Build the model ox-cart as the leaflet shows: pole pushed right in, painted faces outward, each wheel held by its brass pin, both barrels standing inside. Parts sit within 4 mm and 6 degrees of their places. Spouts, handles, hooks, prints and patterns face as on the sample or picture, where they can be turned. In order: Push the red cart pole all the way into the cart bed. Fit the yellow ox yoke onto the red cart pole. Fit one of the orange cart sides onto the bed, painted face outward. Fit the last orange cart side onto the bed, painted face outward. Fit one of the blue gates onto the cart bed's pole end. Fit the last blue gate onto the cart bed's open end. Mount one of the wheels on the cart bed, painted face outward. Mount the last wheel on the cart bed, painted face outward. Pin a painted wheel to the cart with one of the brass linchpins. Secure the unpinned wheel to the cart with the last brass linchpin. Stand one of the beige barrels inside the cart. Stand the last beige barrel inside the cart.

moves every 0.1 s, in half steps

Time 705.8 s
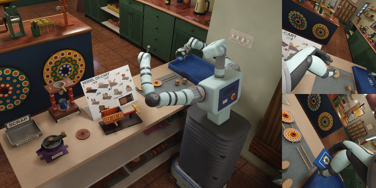C537 R593758725508599514421498561056t512504604i518573605m504574605e673747725 L519721648562540568578463450021t512477604i518443606m503444605e525733543

R468482457513466500500
R468482457514466502500
R468482457516466500500e461518490 L504498498
R468482457516466500500
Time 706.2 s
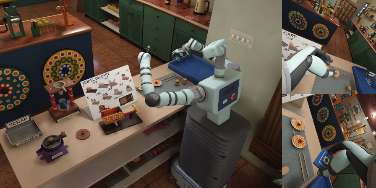C537 R586755717504597525409493541056t512504604i518573605m504574605e665749724 L519721648562540568578463451021t512477604i518443606m503444605e525733543

R468482457517466501500
R470484458517468501500
R470484458517468501500
R468482457517468501500
